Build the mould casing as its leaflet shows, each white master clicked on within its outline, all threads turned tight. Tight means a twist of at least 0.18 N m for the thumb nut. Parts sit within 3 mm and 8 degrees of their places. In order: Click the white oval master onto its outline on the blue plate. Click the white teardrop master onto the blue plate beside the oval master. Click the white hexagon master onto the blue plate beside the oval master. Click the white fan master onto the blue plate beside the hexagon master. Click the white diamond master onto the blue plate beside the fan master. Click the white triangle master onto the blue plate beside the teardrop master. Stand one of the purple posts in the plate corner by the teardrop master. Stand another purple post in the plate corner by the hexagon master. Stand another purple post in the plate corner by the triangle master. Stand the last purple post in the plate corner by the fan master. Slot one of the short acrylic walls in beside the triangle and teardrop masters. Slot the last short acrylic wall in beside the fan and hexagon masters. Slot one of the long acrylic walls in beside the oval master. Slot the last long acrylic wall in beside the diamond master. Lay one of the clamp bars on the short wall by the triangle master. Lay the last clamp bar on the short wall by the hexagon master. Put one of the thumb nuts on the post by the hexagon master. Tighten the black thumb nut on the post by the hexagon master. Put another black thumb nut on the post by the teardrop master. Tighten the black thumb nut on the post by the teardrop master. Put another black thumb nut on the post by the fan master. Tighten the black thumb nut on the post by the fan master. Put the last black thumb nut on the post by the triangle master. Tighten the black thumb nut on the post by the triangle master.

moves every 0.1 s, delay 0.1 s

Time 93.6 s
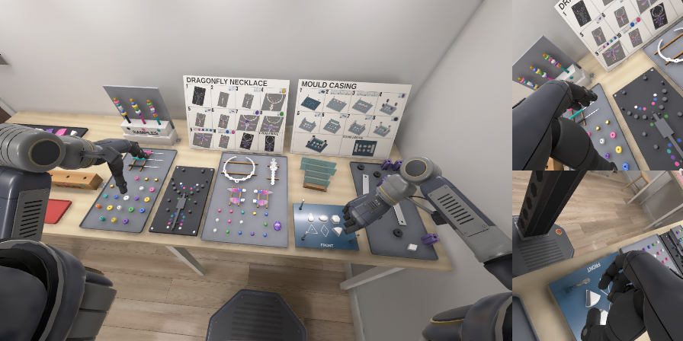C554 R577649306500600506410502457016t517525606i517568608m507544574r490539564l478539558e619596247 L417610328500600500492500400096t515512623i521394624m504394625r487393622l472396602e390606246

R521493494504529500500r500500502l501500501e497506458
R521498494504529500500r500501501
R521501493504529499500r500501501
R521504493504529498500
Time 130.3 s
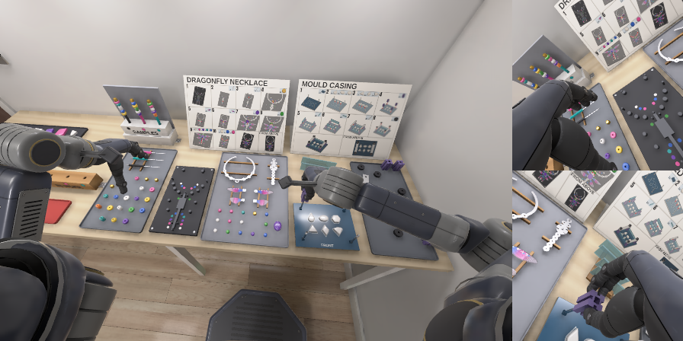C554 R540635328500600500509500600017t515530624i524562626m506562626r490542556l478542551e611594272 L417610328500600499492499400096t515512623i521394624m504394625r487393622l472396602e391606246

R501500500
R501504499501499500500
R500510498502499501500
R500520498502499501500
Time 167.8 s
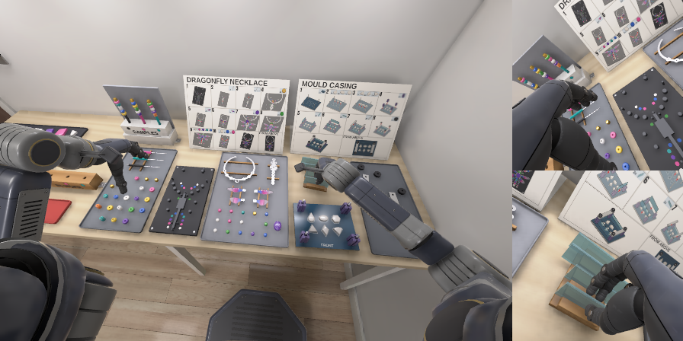C554 R558654354502600507524493597010t515535624i524559625m506559625r490540566l479539560e603609264 L417610328500600499492500400096t515512623i521394624m504394625r487393622l472396602e391606246

Rt500504500i500495500m500495500
Rt500504500i500495500m500495500
Rt500501500i499499500m500499500
Rt501506498i499499499m499499499r500500499l500500499
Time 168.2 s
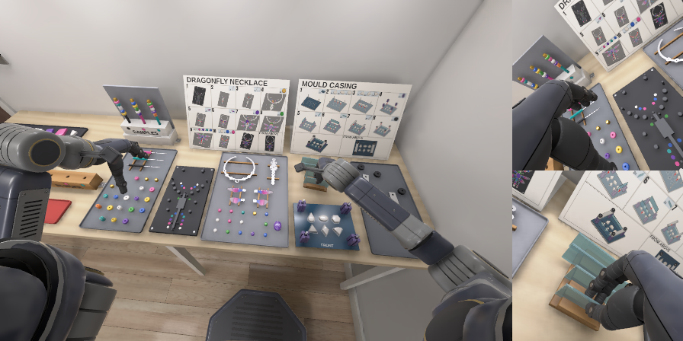C554 R558654354502600507524493597001t515537625i525554626m507553626r490540566l479539560e603610264 L417610328500600499492500400096t515512623i521394624m504394625r487393622l472396602e391606246

Rt501511496i498497498m499497497r500500497l501500497
Rt501512496i499496498m499495497
Ri499494498m500494497r500500497l501501497
Rr500500497l501501497
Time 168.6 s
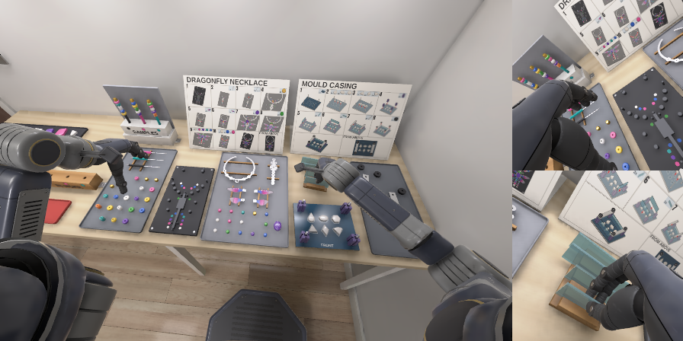C554 R558654354502600507524493597000t515539624i524554625m506554625r490540563l479539557e603610264 L417610328500600499492499400096t515512623i521394624m504394625r487393622l472396602e391606246

Rr500500497
Rr500500497l500500498
R500497499r500500497l500500498
R500488497500498499500
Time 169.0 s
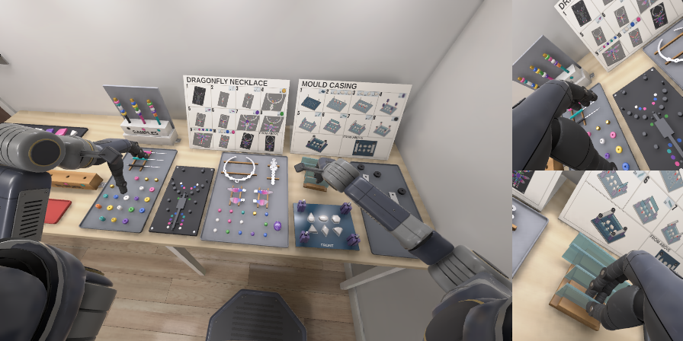C554 R558654354502600507524493597000t515539624i524554625m507554625r490540560l479540554e603610264 L417610328500600499492499400096t515512623i521394624m504394625r487393622l472396602e391606246

R498479495500494499500r500501498l500501498
R496475488500486500500
R493475482500478500500e520483488
R491477478500473500500r499501499l500501499e523478487
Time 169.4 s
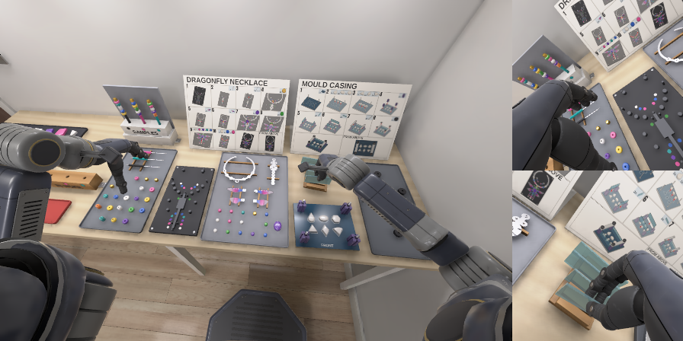C554 R556645350501600507509493599000t515539624i524554625m507554625r491541558l479541552e607607263 L417610328500600499492499400096t515512623i521394624m504394625r487393622l472396602e391607245

R489479477500471501500e523476487
R489480476500471501500
R489481476499470500500r500501499
R489486476499469500500
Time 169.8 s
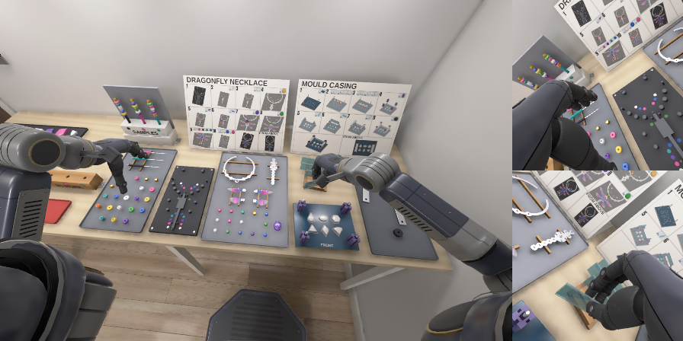C554 R551636340498600507466493594000t515539624i524554625m507554625r490541557l478542551e616597257 L417610328500600499492499400096t515512623i521394624m504394625r487393622l472396602e391606246

R489490476500469501500
R489494475500469501500
R489498476500470500500
R489500477499470500500
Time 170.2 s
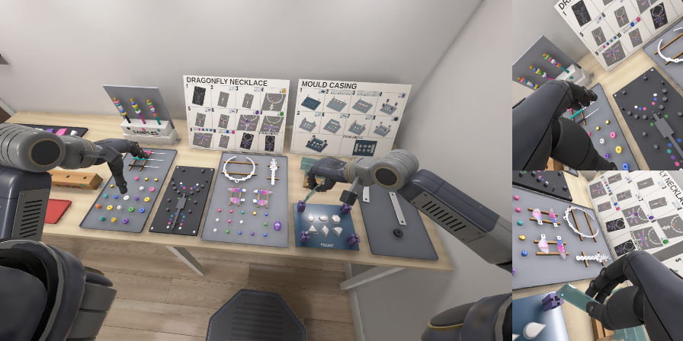C554 R547633330496600505427493568000t515539624i524554625m507554625r490542556l478542551e622588254 L417610328500600499492499400096t515512623i521394624m504394625r487393622l472396602e391606246

R489500477499470501500
R489500477500470501500
R489501476500470500500e497500510
R490503480500474500500e496499513
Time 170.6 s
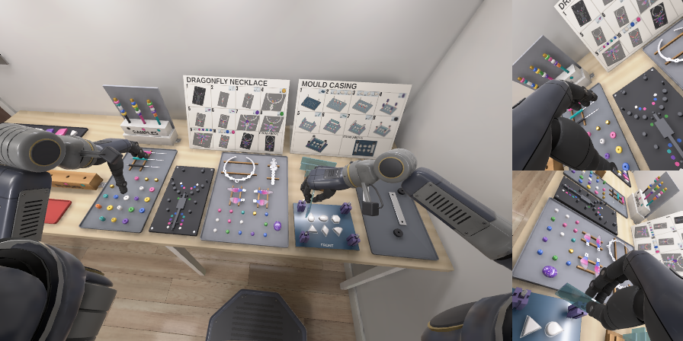C554 R542633320494600503404493529000t515539624i524554625m507554625r490542556l478542551e622588255 L417610328500600499492499400096t515512623i521394624m504394625r487393622l472396602e391606246

R493505485499481500500
R496504491499490500500
hold
hold
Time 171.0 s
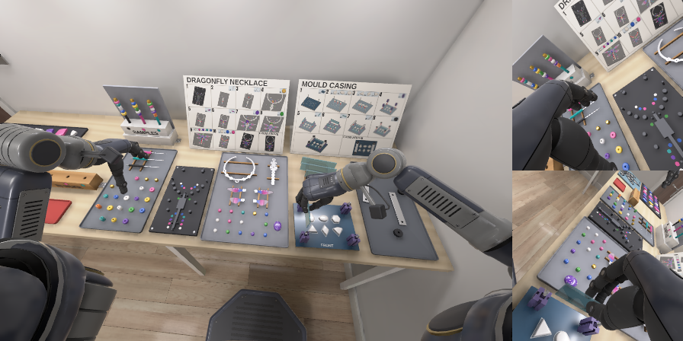C554 R539635314494600500400494506000t515539624i524554625m507554625r490542556l478542551e620588259 L417610328500600499492499400096t515512623i521394624m504394625r487393622l472396602e391607246

hold
R500502498500499500500
R500506497499499499500
R500509497499499499500
R500510497500499499500
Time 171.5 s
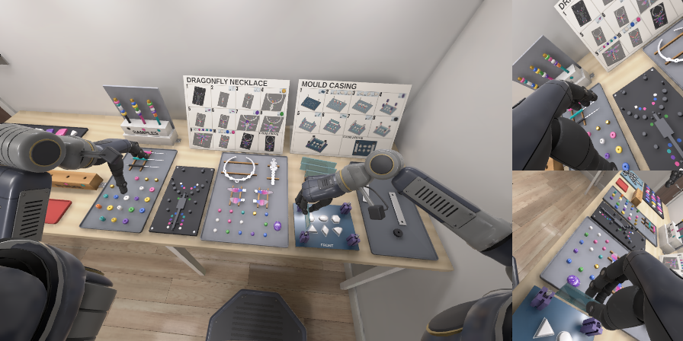C554 R539637314494600499400494505000t515539624i524554625m507554625r490542556l478542551e620588259 L417610328500600499492500400096t515512623i521394624m504394625r487393622l472396602e391607246

R500510497503500499500
R500508497505500500500
R500505497504500500500
R500504498
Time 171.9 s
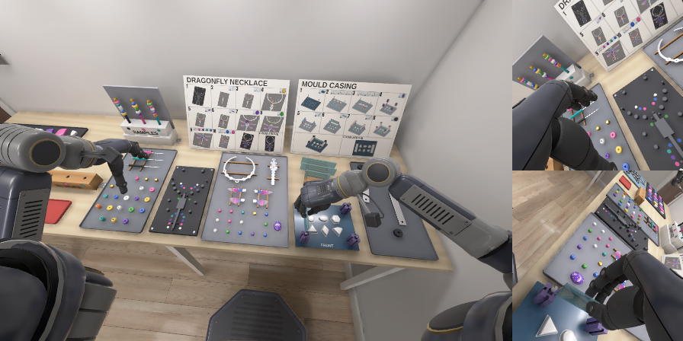C554 R539640313495600503400495504000t515539624i524554625m507554625r490542556l478542551e620591257 L417610328500600499492499400096t515512623i521394624m504394625r487393622l472396602e391607246

R500503499
hold
R501502499499500500500
R501503500497500500500
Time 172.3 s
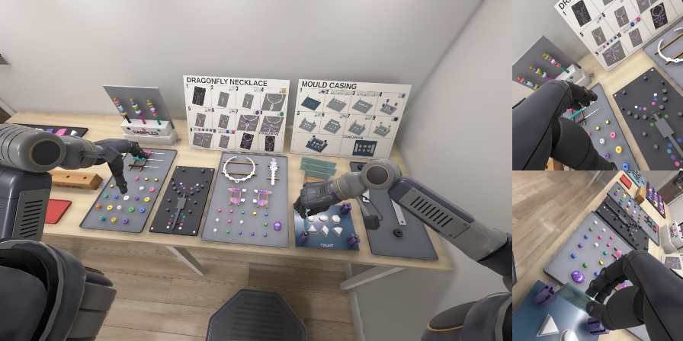C554 R539642313495600504400495504000t515539624i524554625m507554625r490542556l478542551e619592256 L417610328500600499492499400096t515512623i521394624m504394625r487393622l472396602e391607246

R500503500496500500500
R500504500497500500500
hold
R500501498
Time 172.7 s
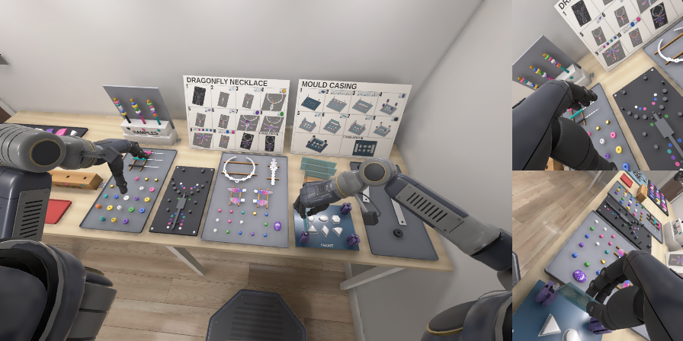C554 R539643314495600499400495504000t515539624i524554625m507554625r490542556l478542551e619592258 L417610328500600499492499400096t515512623i521394624m504394625r487393622l472396602e391607245

hold
hold
R500495498e502495502
R500489498e503492503
R500485499
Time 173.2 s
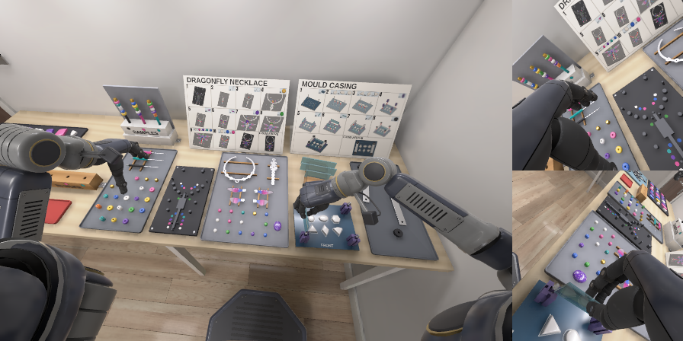C554 R539642313495600499400495504000t515539624i524554625m507554625r490542556l478542551e619591259 L417610328500600499492500400096t515512623i521394624m504394625r487393622l472396602e391607246

R501485499
R500490499
hold
hold
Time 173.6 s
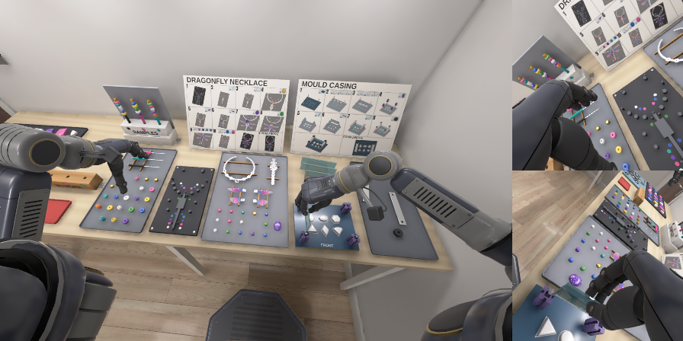C554 R539637313495600499400495504000t515539624i524554625m507554625r490542556l478542551e620588259 L417610328500600499492500400096t515512623i521394624m504394625r487393622l472396602e391607246

hold
R501503498503501500500
R501505497506501499500
R500505495510501499500
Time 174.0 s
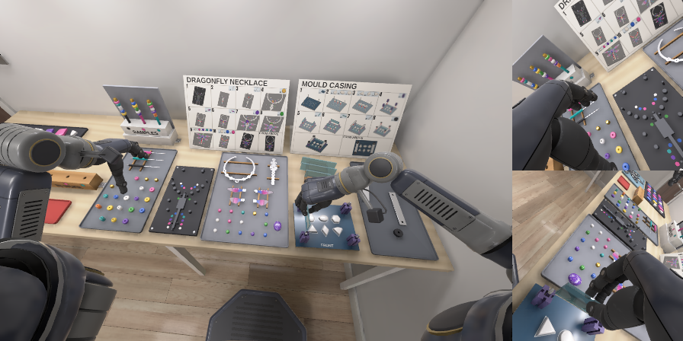C554 R539638313495600502400495505000t515539624i524554625m507554625r490542556l478542551e620589258 L417610328500600499492499400096t515512623i521394624m504394625r487393622l472396602e391607246

R499504494513500500500
R499503495509501500500
R500503498
R500503500500499500500
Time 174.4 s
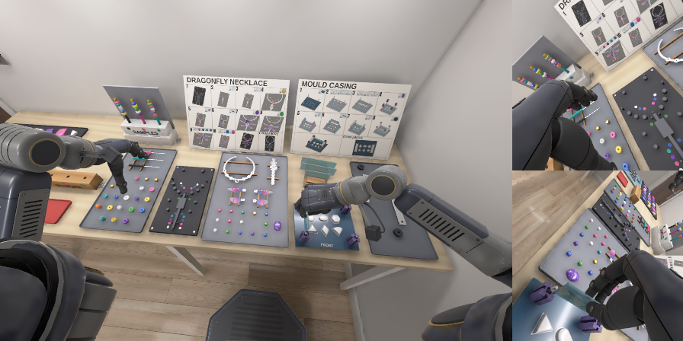C554 R539640312496599516400495505000t515539624i524554625m507554625r490542556l478542551e621591251 L417610328500600500492500400096t515512623i521394624m504394625r487393622l472396602e391607246

R501502500500497500500
R500501499500500500500e501497501
R500501499500503500500
R500501498500501500500
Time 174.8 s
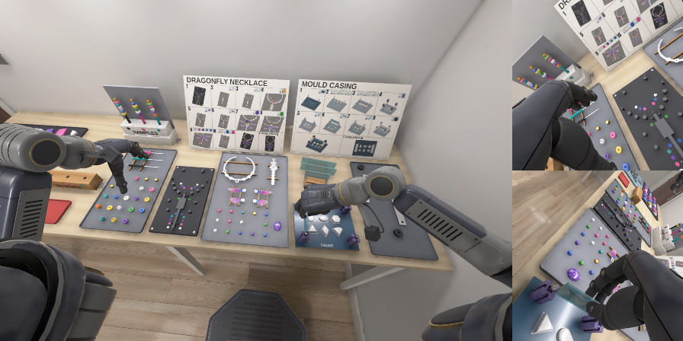C554 R539641312496599516400495504000t515539624i524554625m507554625r490542556l478542551e621592251 L417610328500600499492499400096t515512623i521394624m504394625r487393622l472396602e391607246

R501501498500498500500
R501501498
R500502498501500500500
R500502498500501500500
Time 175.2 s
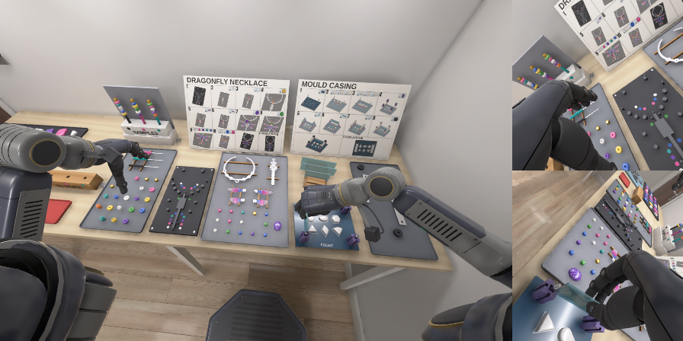C554 R539642312496599516400495504000t515539624i524554625m507554625r490542556l478542551e621592251 L417610328500600499492499400096t515512623i521394624m504394625r487393622l472396602e391607246

R500501498499500500500
R500501499498499500500
R499501500497499500500
R500501500497501500500
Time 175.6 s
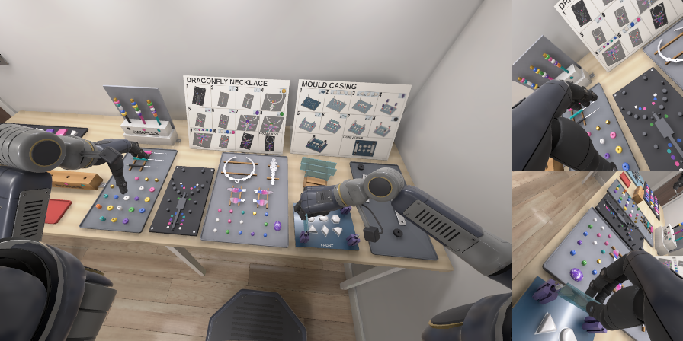C554 R539643312496599514400495504000t515539624i524554625m507554625r490542556l478542551e621592251 L417610328500600499492499400096t515512623i521394624m504394625r487393622l472396602e391607246

R501501500498502500500
R501501500498500500500
R500500500498498500500
R500500500499500500500
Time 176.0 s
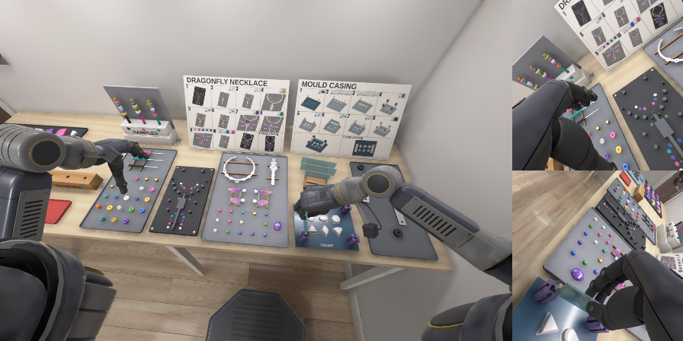C554 R539643313496599510400496504000t515539624i524554625m507554625r490542556l478542551e620592253 L417610328500600499492500400096t515512623i521394624m504394625r487393622l472396602e391607246

R501500500499502501500
R501500500498501501500
R500500501497499500500
R500501501497499500500
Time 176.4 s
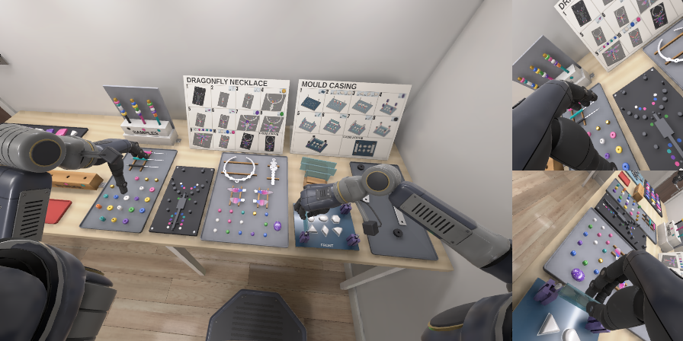C554 R539643313495600507400495505000t515539624i524554625m507554625r490542556l478542551e620592254 L417610328500600499492500400096t515512623i521394624m504394625r487393622l472396602e391607246

R500501501497500500500
hold
hold
hold
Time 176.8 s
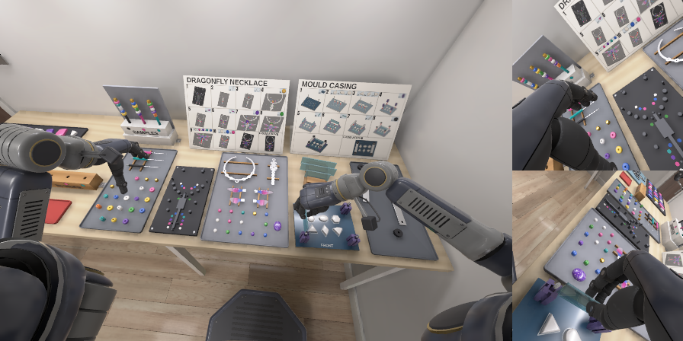C554 R539644313496600504400495505000t515539624i524554625m507554625r490542556l478542551e619592256 L417610328500600499492499400096t515512623i521394624m504394625r487393622l472396602e391607246

hold
R500511499
R500522499
R500523499e496508499
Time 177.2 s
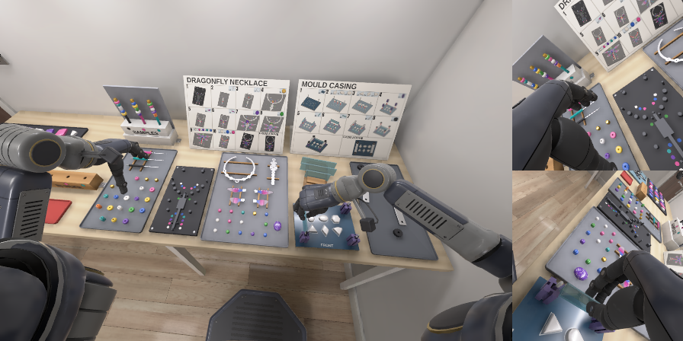C554 R539647313496600504400495505000t515539624i524554625m507554625r490542556l478542551e619593256 L417610328500600499492500400096t515512623i521394624m504394625r487393622l472396602e391607246

R500517499
R500509499
hold
hold
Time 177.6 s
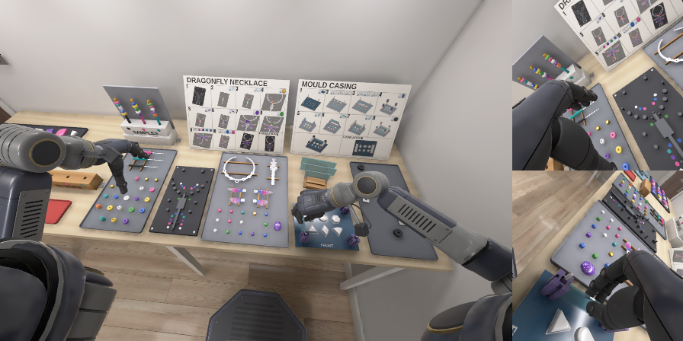C554 R539653314495600504400495505000t515539624i524554625m507554625r490542556l478542551e618596256 L417610328500600499492499400096t515512623i521394624m504394625r487393622l472396602e391607246

R500500499
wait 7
Rt502510496m499495498r500501500
Rt501505498i499498499m500498499
Rt500499500i500501500m501500500r500499500
Rt500498500i500502500m500502500r500499500
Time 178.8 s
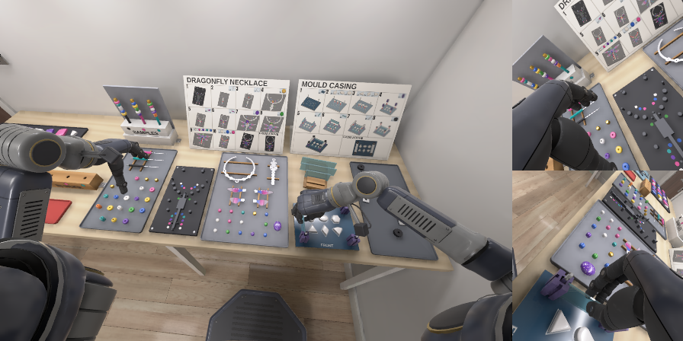C554 R539653314496600504400495505000t515539624i524554625m506554625r490542556l478542551e617596256 L417610328500600499492499400096t515512623i521394624m504394625r487393622l472396602e391607246

Rt500497500i500503500m500503500
R500499499t500497500i500504500m500504500
Rt500497500m500503500
Ri500503500m500503500r500499502l501498502
